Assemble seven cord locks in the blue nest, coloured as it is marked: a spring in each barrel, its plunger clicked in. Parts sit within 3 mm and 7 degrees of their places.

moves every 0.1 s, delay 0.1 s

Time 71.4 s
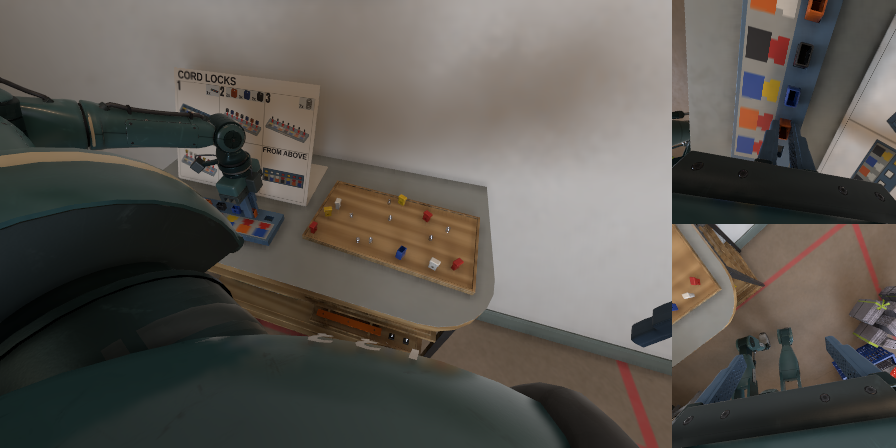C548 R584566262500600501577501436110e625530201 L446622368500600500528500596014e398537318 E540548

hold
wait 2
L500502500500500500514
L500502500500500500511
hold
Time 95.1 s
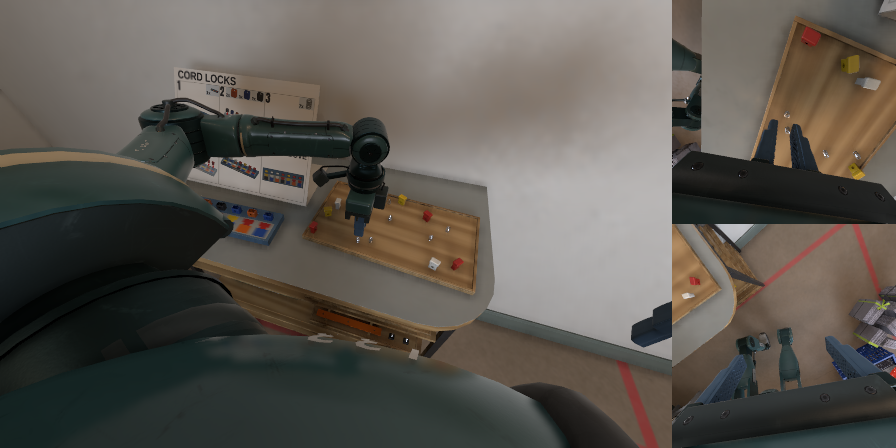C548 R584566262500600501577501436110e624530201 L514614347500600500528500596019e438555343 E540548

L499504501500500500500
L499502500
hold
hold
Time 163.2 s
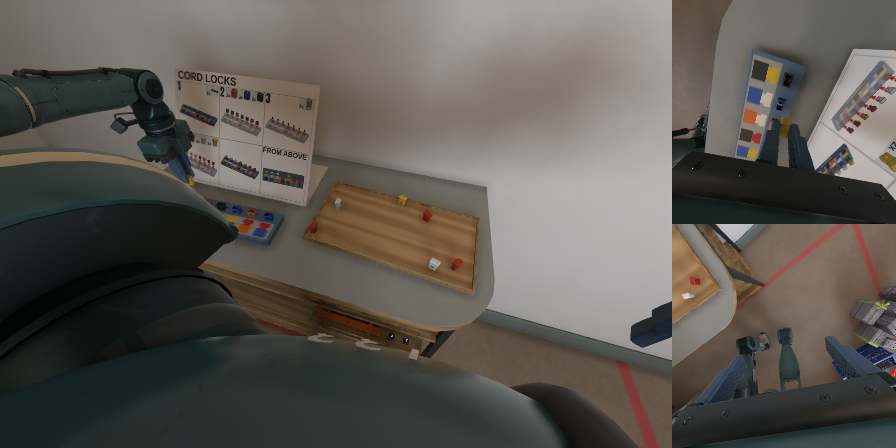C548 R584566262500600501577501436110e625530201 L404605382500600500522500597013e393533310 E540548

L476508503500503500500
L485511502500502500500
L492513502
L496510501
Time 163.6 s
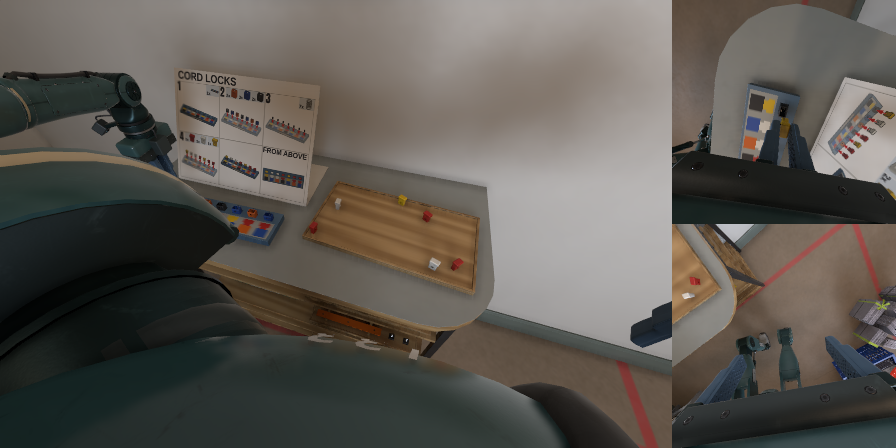C548 R584566262500600501577501436110e625530201 L393608384500600500527500596013e394534311 E540548

L499507500
L500504500
hold
hold
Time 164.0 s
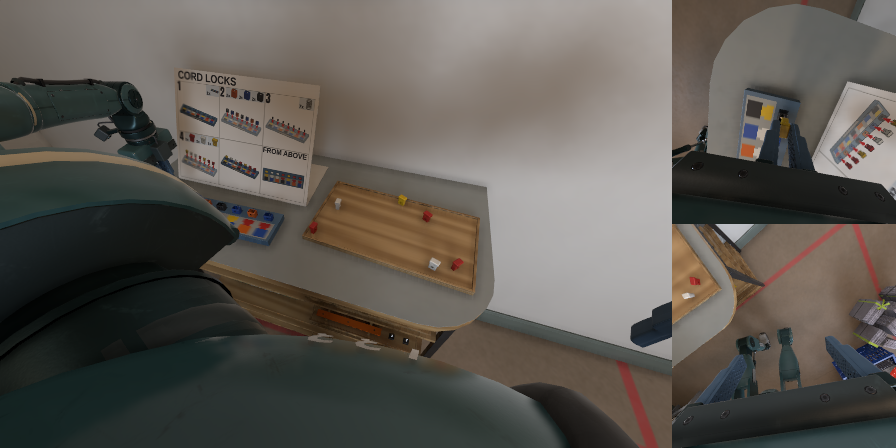C548 R584566262500600501577501436110e625530201 L392612384500600500527500596013e394534312 E540548

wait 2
L501503498500501500500
L502506497
L501507498
L500506500
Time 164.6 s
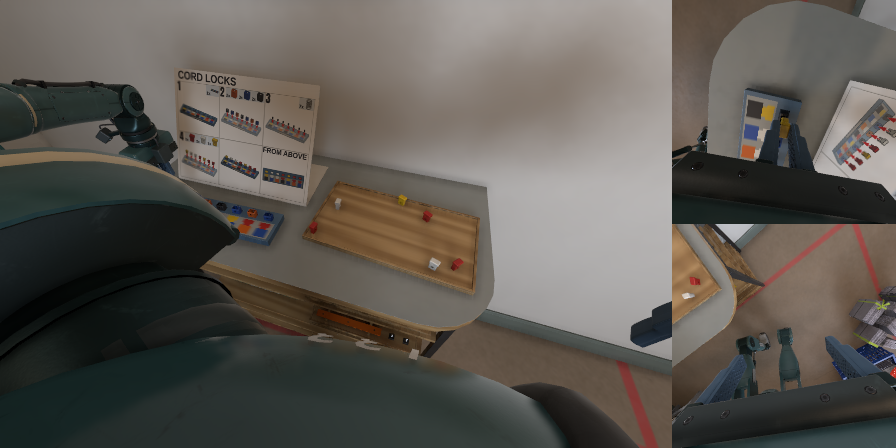C548 R584566262500600501577501436110e625530201 L392613383500600500528500596013e394534312 E540548

L500506500
L500507500
L500507500
L500507500
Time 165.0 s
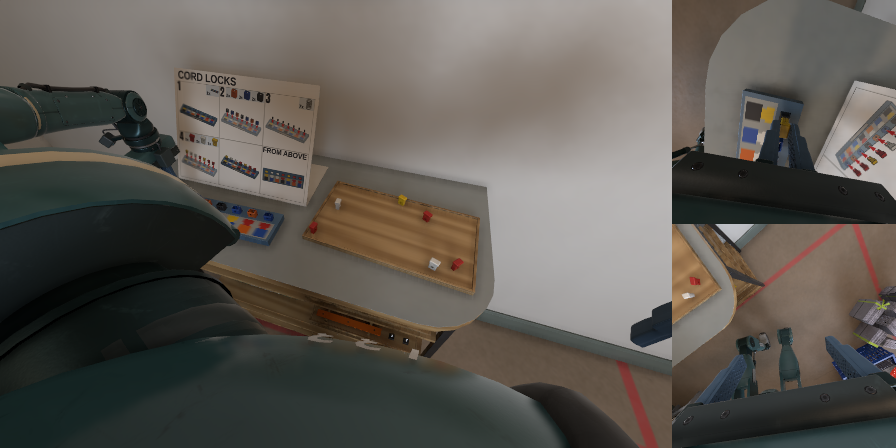C548 R584566262500600501577501436110e625530201 L392616383500600500528500596013e395535313 E540548

L500507500
L500506500
L500504500
hold
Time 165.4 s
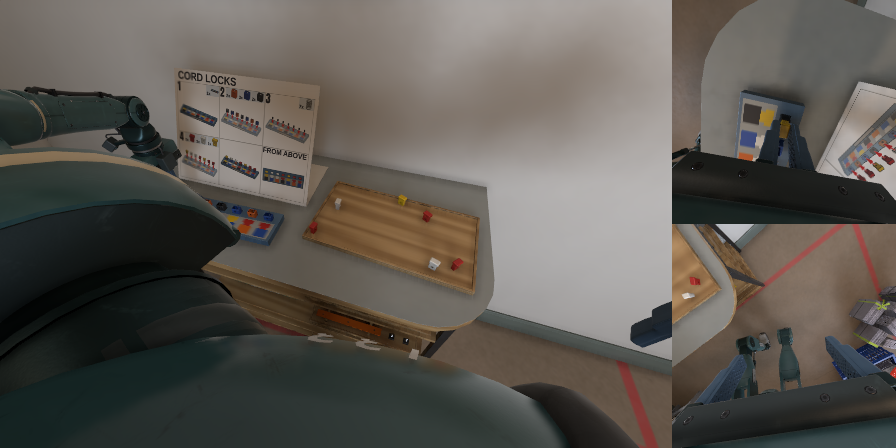C548 R584566262500600501577501436110e624530201 L392618383500600500528500596013e395535314 E540548

L500500500
L500497500
L500495500
L500493500
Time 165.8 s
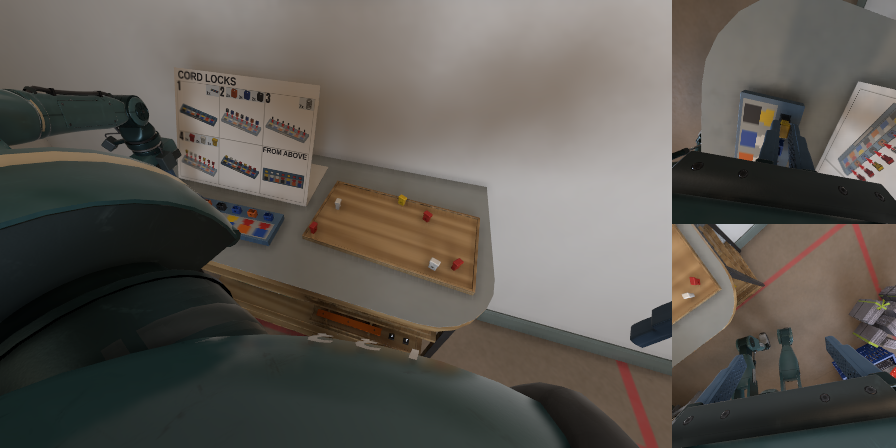C548 R584566262500600501577501436110e625530201 L392617383500600500528500596013e395535313 E540548

L500495500
hold
L500499500
hold
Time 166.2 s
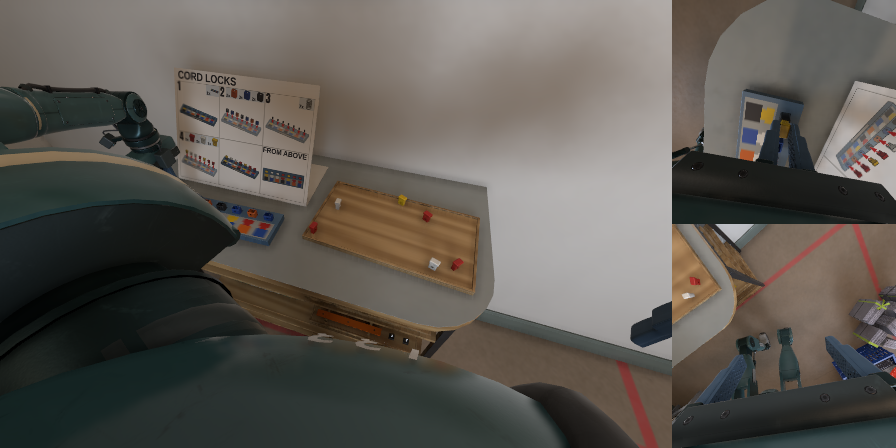C548 R584566262500600501577501436110e625530201 L392616383500600500528500596013e395534313 E540548

hold
hold
L500503500
L500506500
L500506500
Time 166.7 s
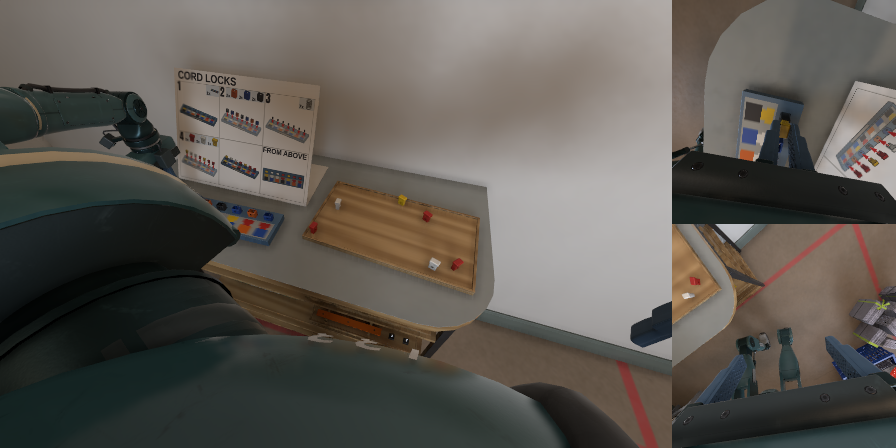C548 R584566262500600501577501436110e624530201 L392616383500600500528500596013e395535313 E540548

L500504500500500500514
L500502500500500500511
hold
hold
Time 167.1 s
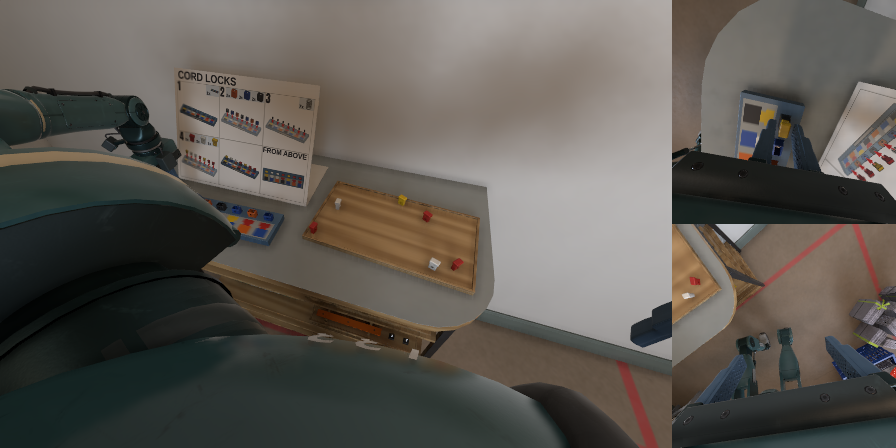C548 R584566262500600501577501436110e625530201 L392618383500600500528500596024e395535313 E540548

L500499500
L500494500
L501488500
L505482499
L511479496500501500500
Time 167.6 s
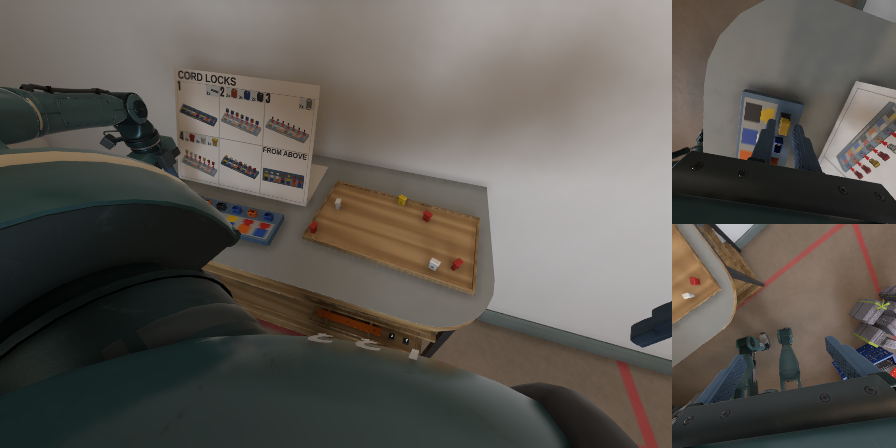C548 R584566262500600501577501436110e625530201 L392616383500600500528500596024e395534313 E540548

L521485493500502500500
L529494490500502500500
L540500486500503500500
L548500483500503499500
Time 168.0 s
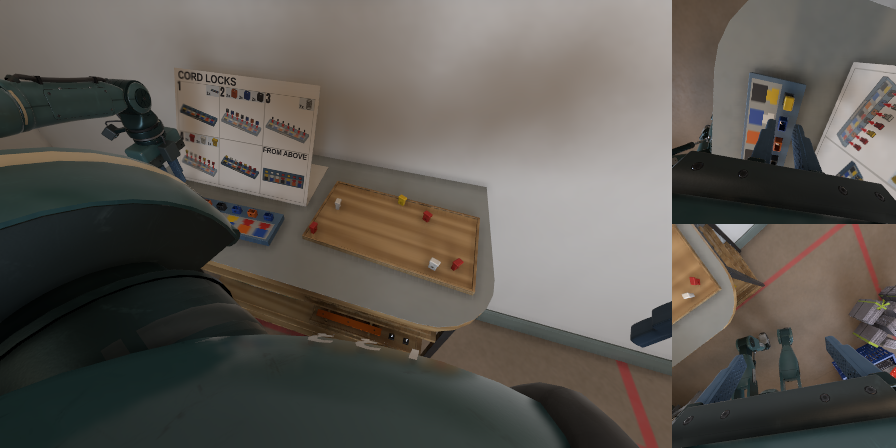C548 R584566262500600501577501436110e625530201 L400610381500600500530500595024e393532309 E540548

L556500480499504499500e498502497
L560500479499504500500
L562500479500504500500
L562501477499504500500
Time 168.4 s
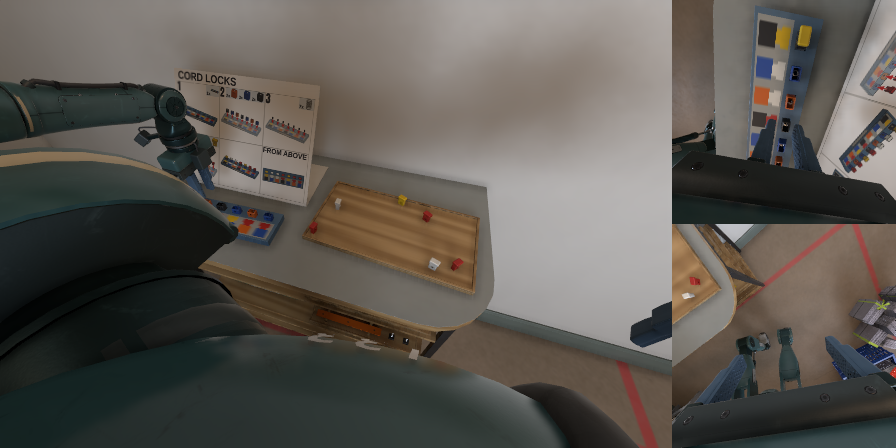C548 R584566262500600501577501436110e624530201 L422609373500600500535500594024e392532308 E540548

L563500477499505499500
L562500478499504499500
L562500478499504500500
L561500479500504500500
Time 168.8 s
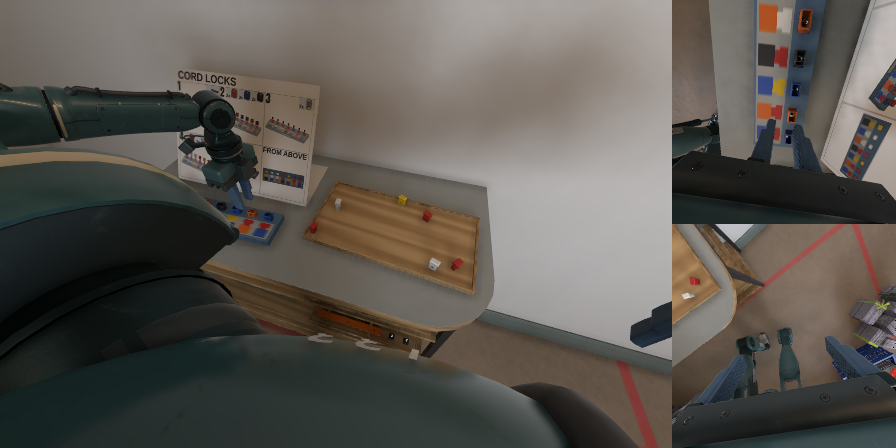C548 R584566262500600501577501436110e625530201 L448610364500600500541500591024e395534314 E540548

L561500479500505500500
L562500478499505500500
L562500478499504500500
L561500478500504500500e541520531
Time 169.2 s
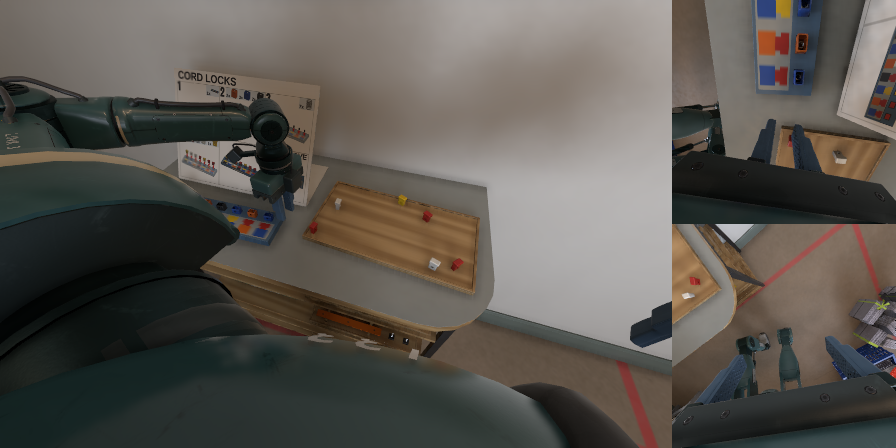C548 R584566262500600501577501436110e625530201 L474610355499600500546500589024e406543326 E540548

L561500479500505499500
L562500479500505499500
L561501479500504500500
L561500479500504500500
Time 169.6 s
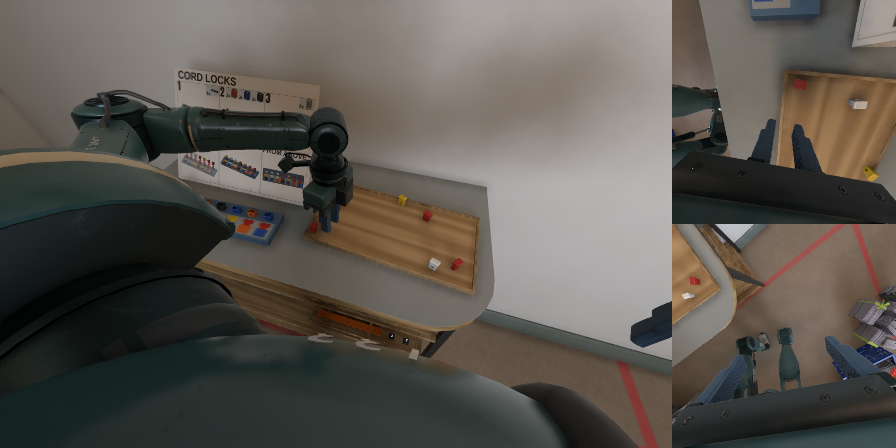C548 R584566262500600501577501436110e625530201 L500610346500600500552500586024e425551338 E540548

L562500479500504500500
L561500480501505500500e563507510
L558500480501505500500e562506504
L555500481500504499500e557505499
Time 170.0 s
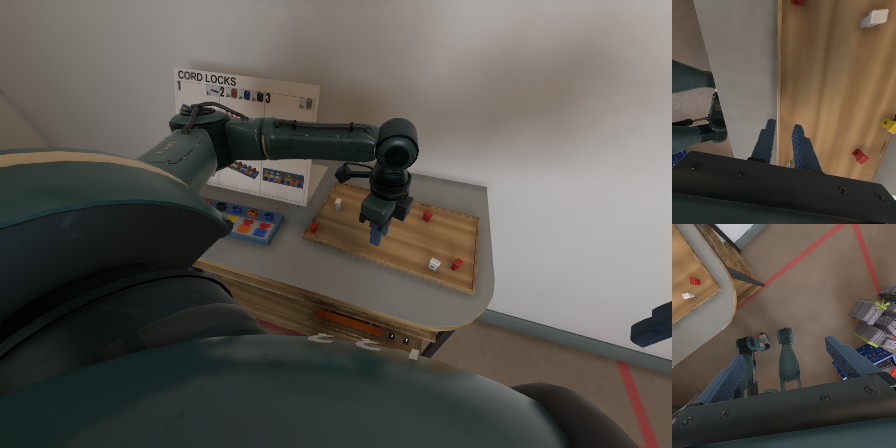C548 R584566262500600501577501436110e625530201 L526610337499600500557500582024e451557345 E540548

L549500483500503499500
L541500487500503499500
L531504490
L522508492500501500500
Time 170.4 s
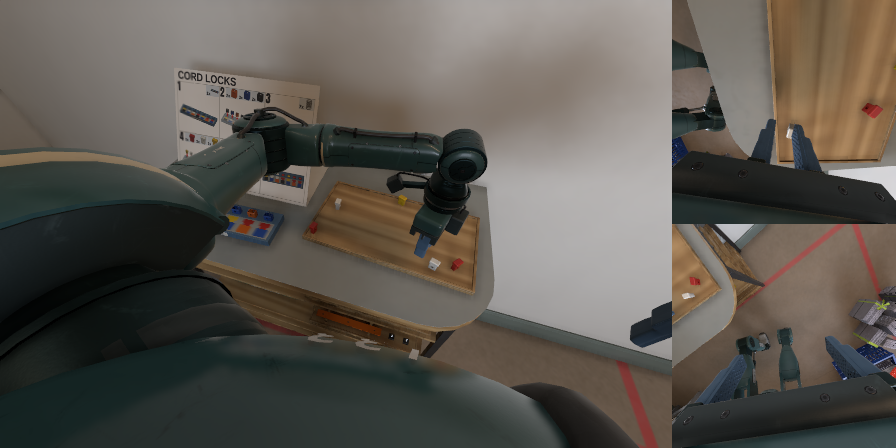C548 R584566262500600501577501436110e624530201 L546610330500600500561500579024e473559344 E540548

L514512495
L508513498500501499500
L503511499
L501507500
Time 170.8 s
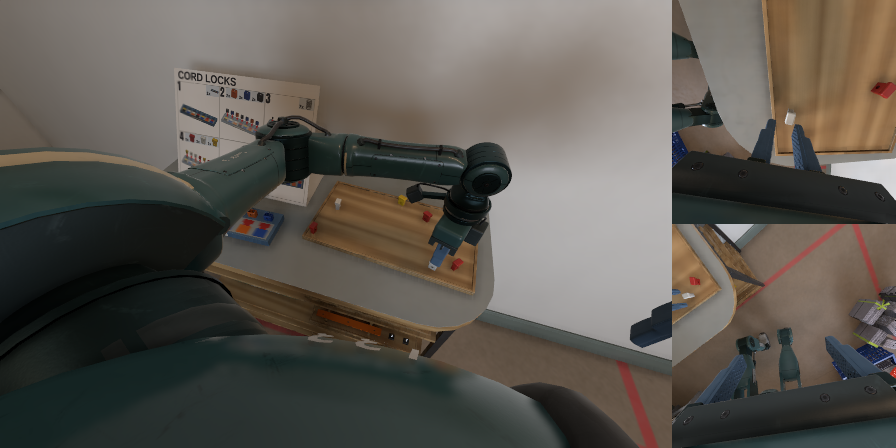C548 R584566262500600501577501436110e624530201 L553614328500600500562501579024e479561341 E540548

L500504500
L500502500
hold
hold
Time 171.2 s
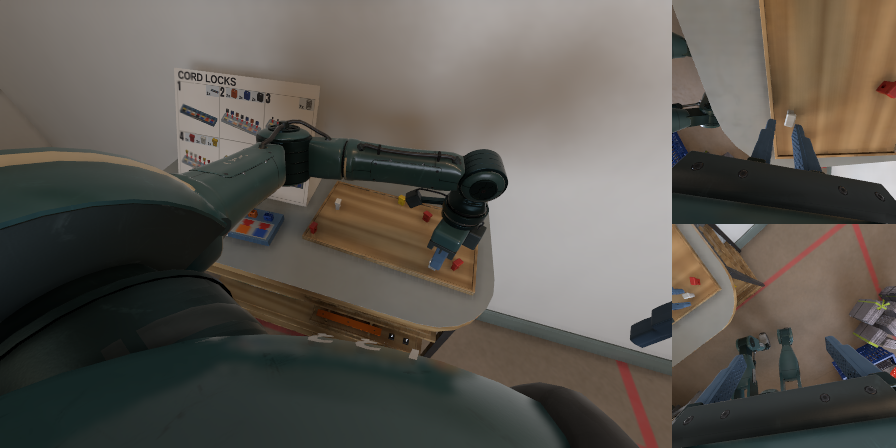C548 R584566262500600501577501436110e625530201 L554616328500600500562500578024e479562341 E540548

hold
L500503504500501500500
L501505507501502500500
L500506507501502500500
L501505504500502500500
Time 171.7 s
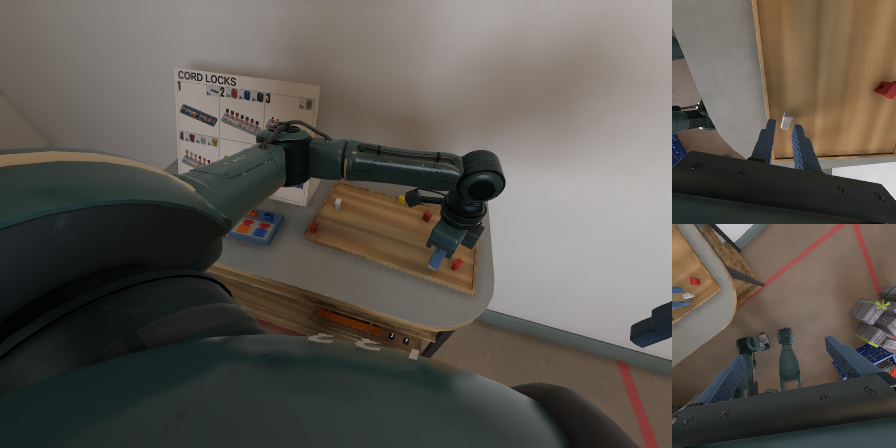C548 R584566262500600501577501436110e625530201 L554617329500600500563500577024e479562341 E540548

L500507502
L500508500
L500508500
L500506500
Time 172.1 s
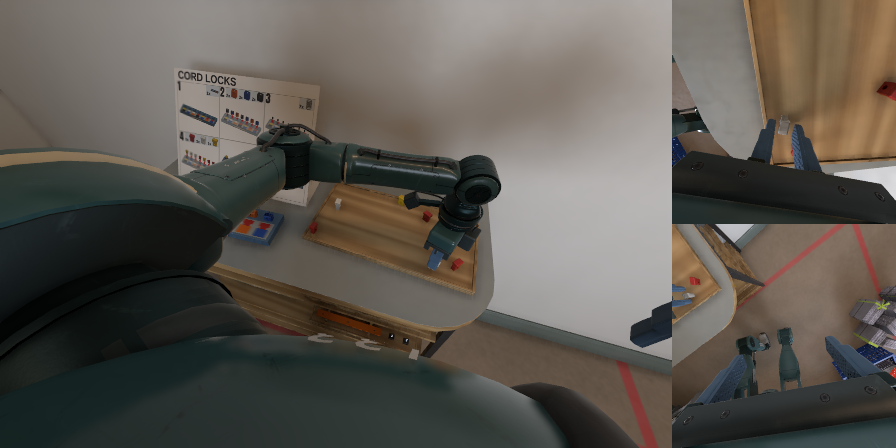C548 R584566262500600501577501436110e625530201 L554620330500600500565500576024e479563341 E540548

L500504500
hold
hold
L500500500500500500476
hold
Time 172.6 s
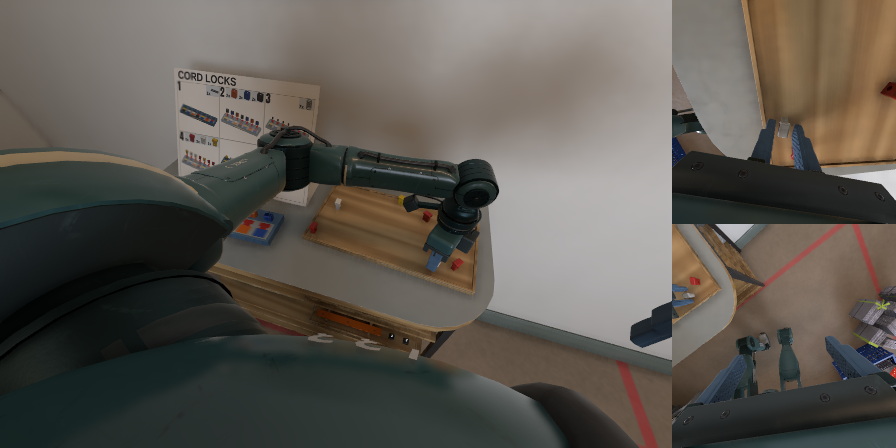C548 R584566262500600501577501436110e625530201 L554622330500600500565500576024e479564340 E540548

hold
hold
L500499500
L500495500
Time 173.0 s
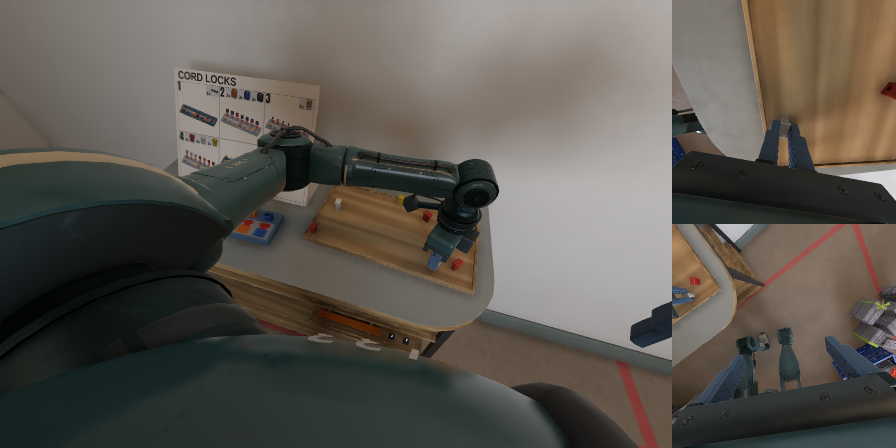C548 R584566262500600501577501436110e625530201 L554622330500600500565500576013e479564340 E540548

L500489500
L500482500
L500478500
L500480500
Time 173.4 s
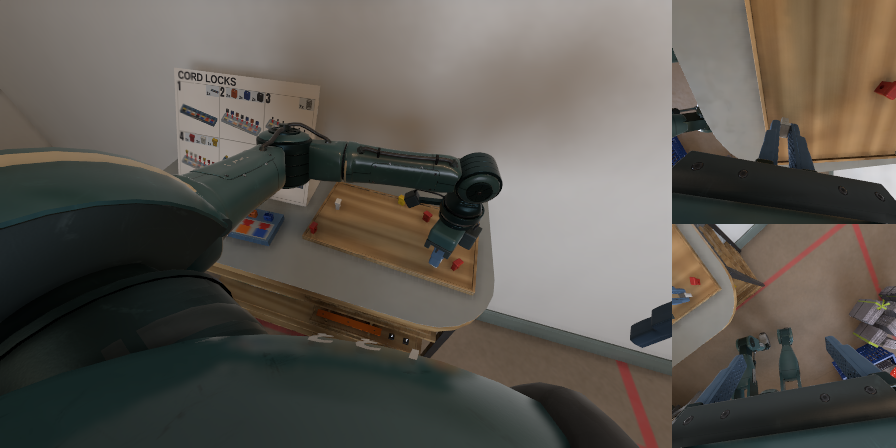C548 R584566262500600501577501436110e625530201 L554618330500600500565500576013e479563341 E540548

L500486500
L500493500
L500497500
L500500500
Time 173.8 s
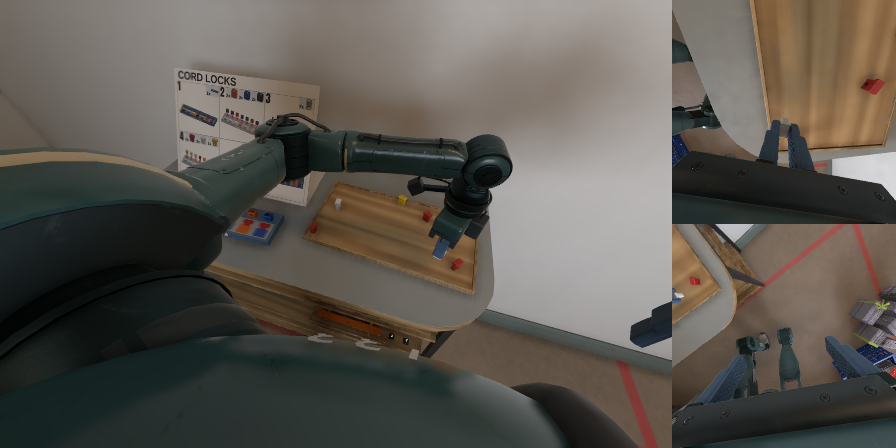C548 R584566262500600501577501436110e625530201 L554611330500600500565500576013e479560342 E540548

hold
L499500500
L495497502500499500500
L489493504
L480489507500498500500e481492507
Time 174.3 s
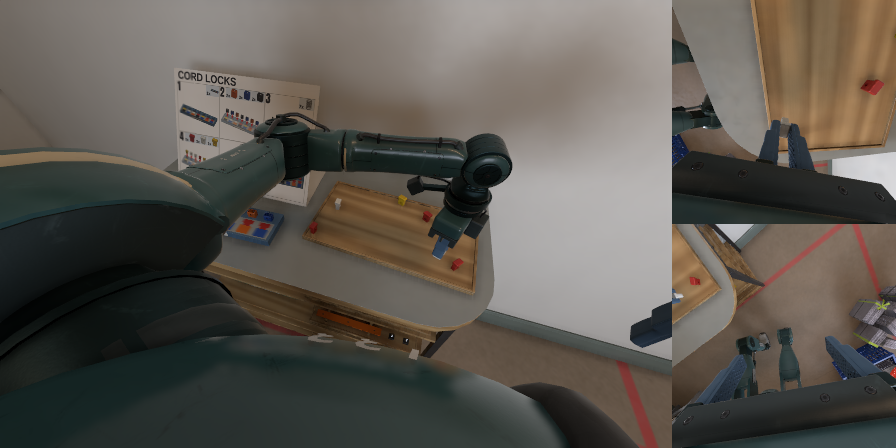C548 R584566262500600501577501436110e624530201 L553611330500600500564500577013e479560342 E540548

L471488509500498500500e471491508
L460490513499497500500e459492508
L452494516499496501500
L444497518499495501500
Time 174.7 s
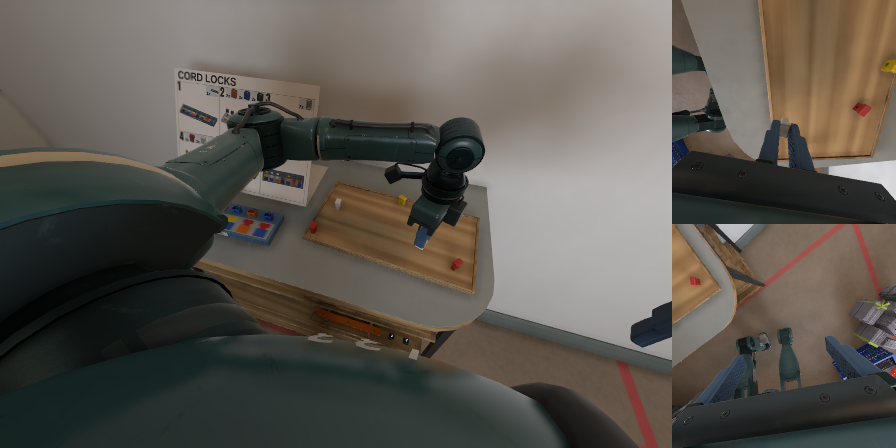C548 R584566262500600501577501436110e624530201 L541606334501600500562499579013e467557345 E540548

L439499519500495501500
L436500520500495500500
L437500521500495500500
L437500521499495500500
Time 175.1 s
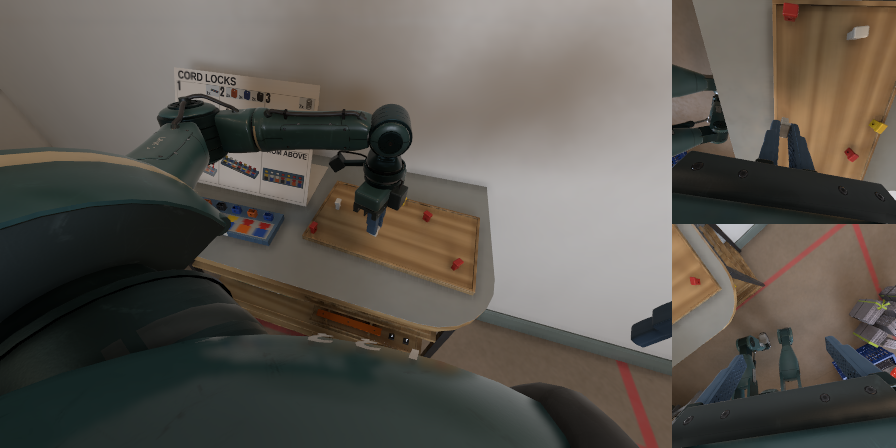C548 R584566262500600501577501436110e625530201 L517605342500600500556499583013e441554344 E540548

L438500521499495500500
L439500520500495501500
L438500521500495501500
L437500521500495500500
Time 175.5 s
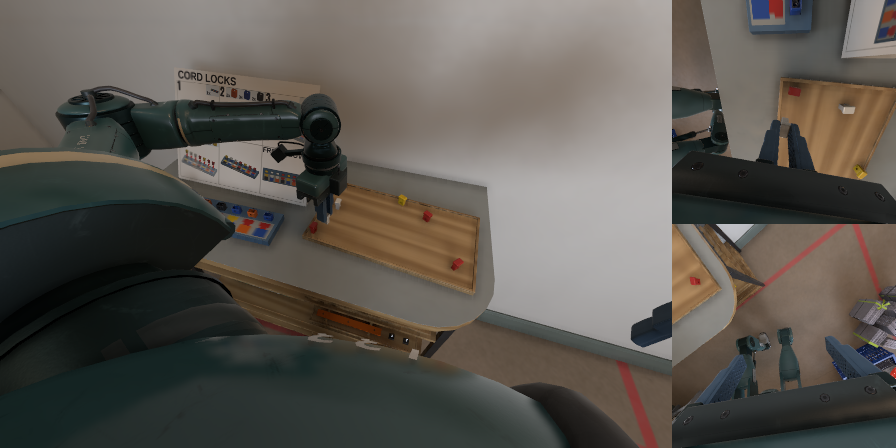C548 R584566262500600501577501436110e625530201 L491605351500600500550500587013e417548334 E540548

L438500521500495500500
L438500521500495500500
L437501521500495500500
L437500522501495500500
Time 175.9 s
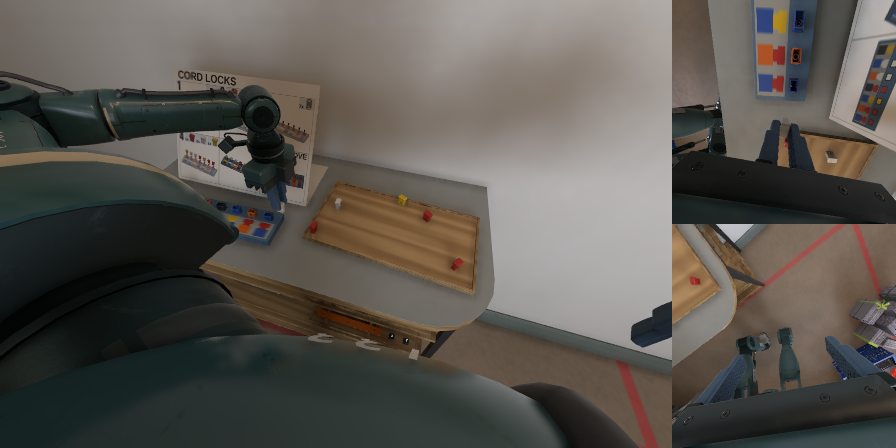C548 R584566262500600501577501436110e625530201 L464605360500600499544500590013e401539321 E540548

L438500521501495501500e483489476
L437500522501495501500
L438500521500495500500
L440501520500495500500
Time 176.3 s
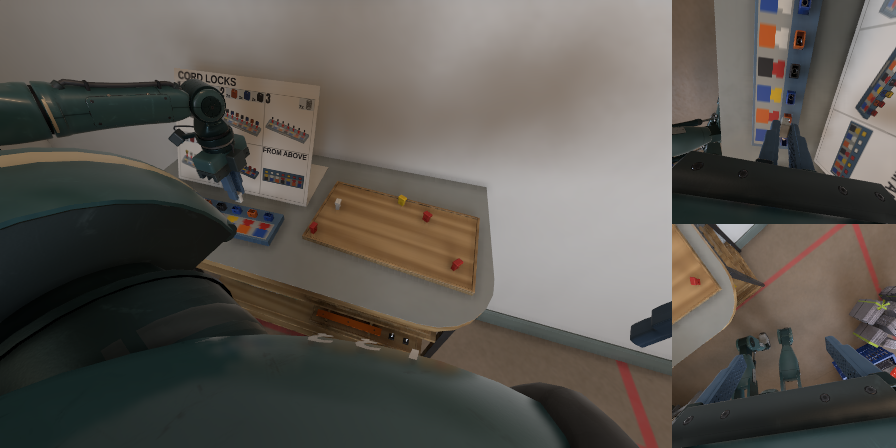C548 R584566262500600501577501436110e624530201 L438606369500600500537500593013e393533310 E540548

L444500519501495501500
L451500517501496501500
L458500514500497501500
L468504511500498500500
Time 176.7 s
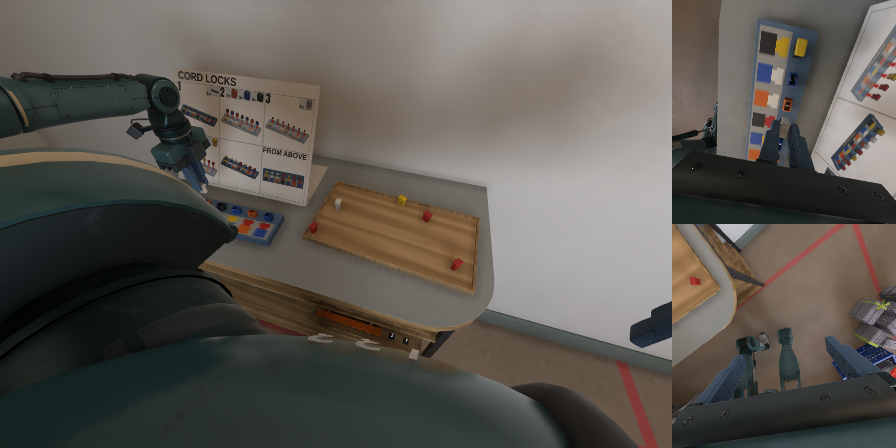C548 R584566262500600501577501436110e625530201 L414606376500600500531500595013e391531307 E540548

L477508508500498500500
L486511505
L492512503
L497511501
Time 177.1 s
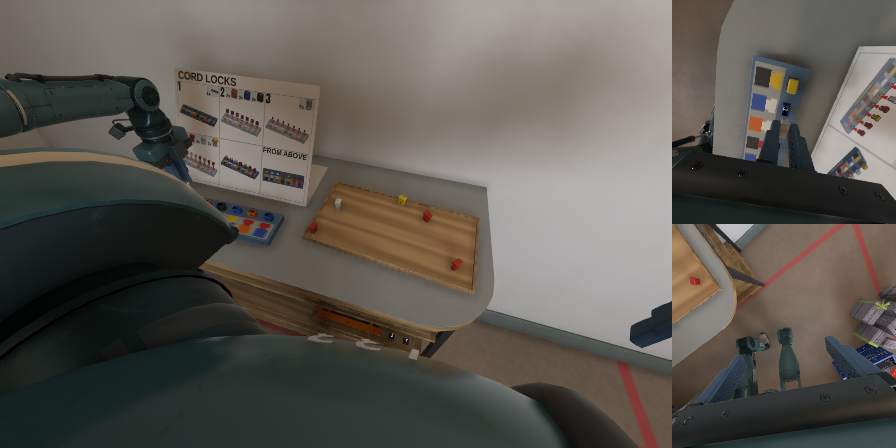C548 R584566262500600501577501436110e625530201 L404609380500600499529500596013e392532309 E540548

L499507500
L500504500
L500502500
L500501500
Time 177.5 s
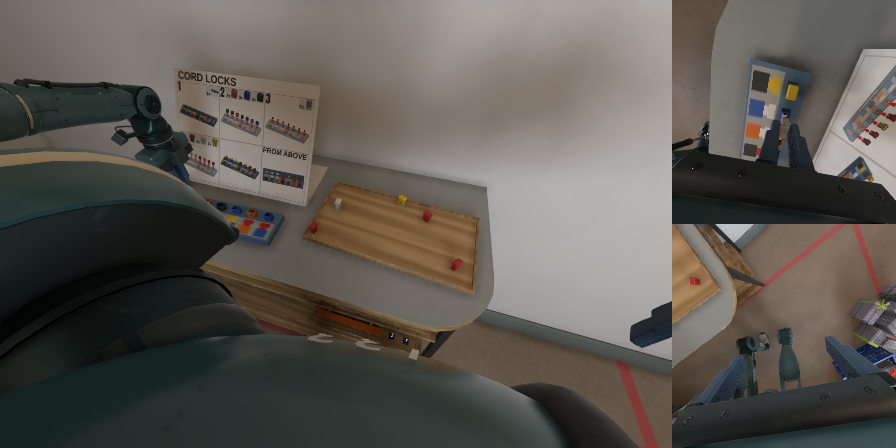C548 R584566262500600501577501436110e625530201 L403612380500600500529500596013e393533310 E540548

hold
hold
L500502501500499500500
L499505501
L499507501
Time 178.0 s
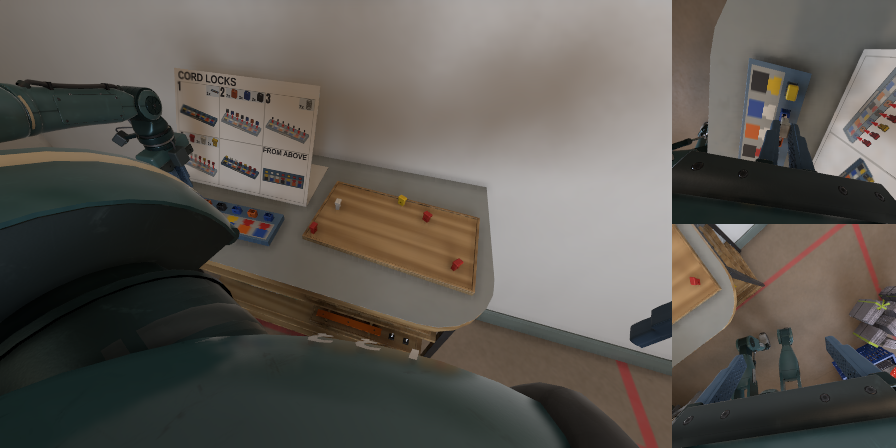C548 R584566262500600501577501436110e625530201 L403613380500600500528500596013e393533310 E540548

L500507500
L500507500
L500507500
L500507500
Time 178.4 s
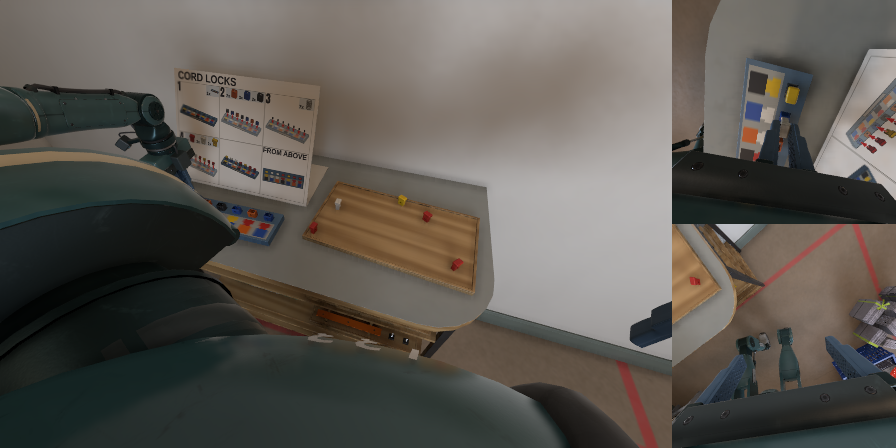C548 R584566262500600501577501436110e625530201 L403616380500600500528500596013e393533311 E540548

L500507500
L500507500
L500506500
hold
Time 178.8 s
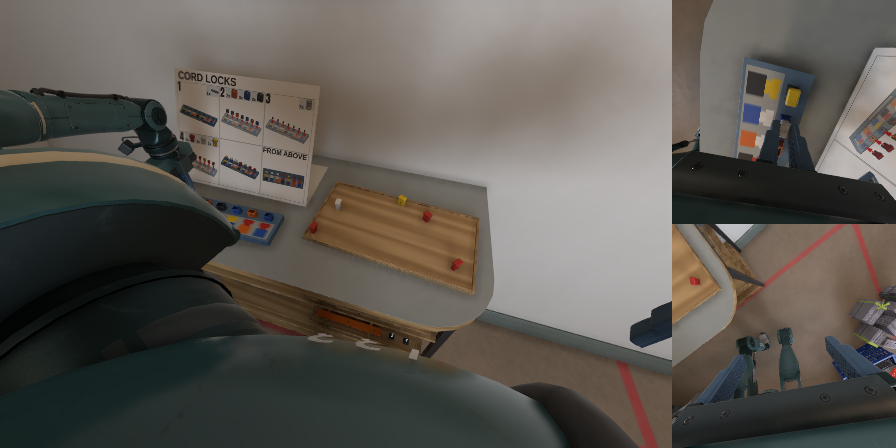C548 R584566262500600501577501436110e624530201 L403618380500600500528500596013e394534312 E540548

hold
L500501500
L500498500
L500495500
L500493500
L500494500
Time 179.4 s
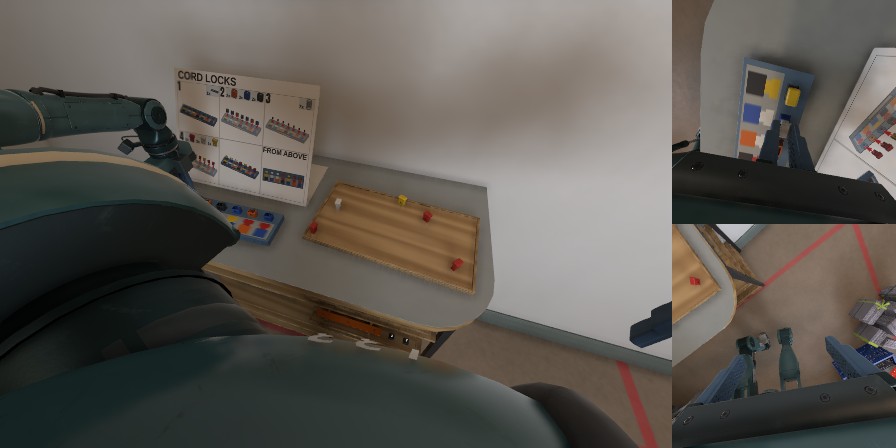C548 R584566262500600501577501436110e625530201 L403617380500600500528500596013e394534311 E540548

hold
hold
hold
L500503500
L500505500
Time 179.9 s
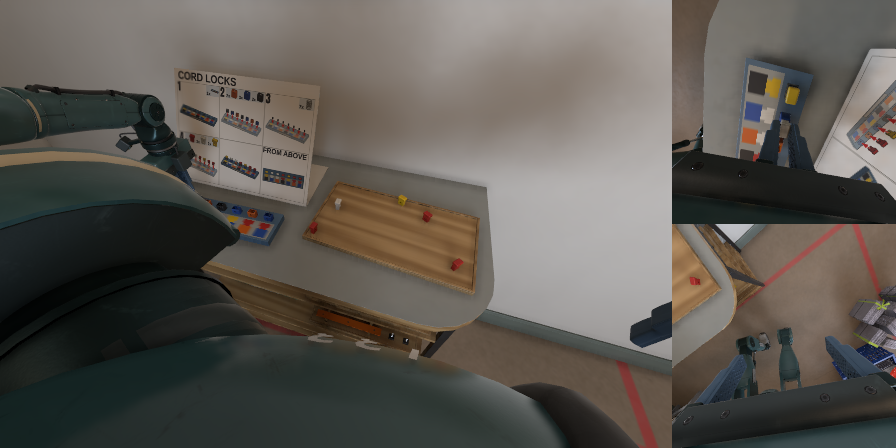C548 R584566262500600501577501436110e625530201 L403616380500600500528500596013e394533311 E540548

L500506500
L500504500501500500515
L500502500500500500511
hold
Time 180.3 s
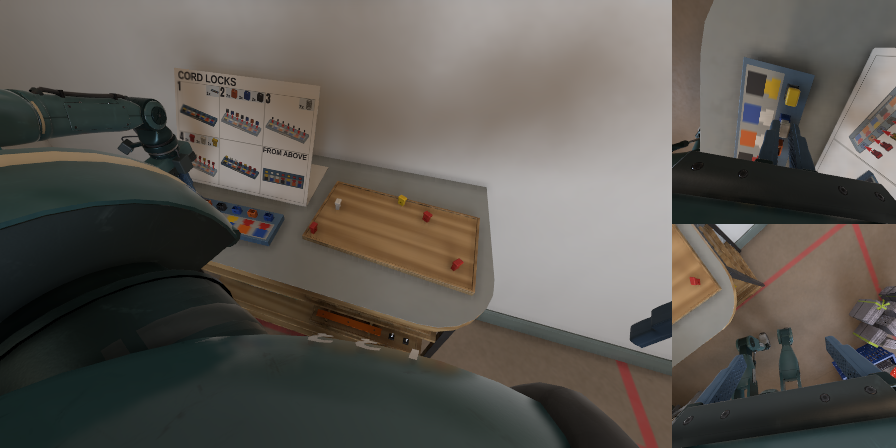C548 R584566262500600501577501436110e625530201 L403618380500600500528500596018e394534311 E540548

hold
L500499500
L500495500
L501489500
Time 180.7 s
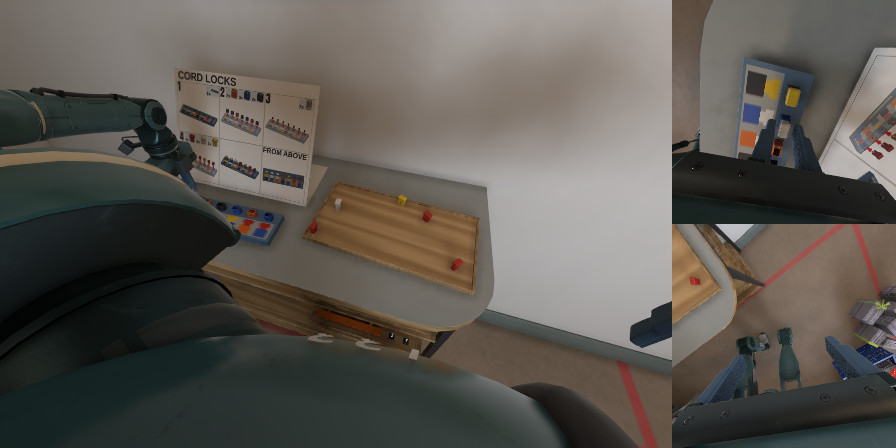C548 R584566262500600501577501436110e625530201 L403618380500600500528500596024e394534312 E540548

L505481498501498500500
L511478496500495500500
L520484492500490500500
L529494489499486500500
